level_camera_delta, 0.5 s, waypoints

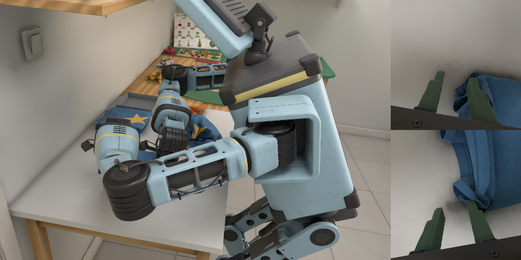R -77 656 767, -25 96 8, 17 -3 99, 34. L -225 656 787, -17 98 5, 16 -3 99, 34. Base. Camera 691, 4 49 87, 100 -9 0

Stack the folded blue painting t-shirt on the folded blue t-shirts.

R500452500497500500516 L500454500497500500516
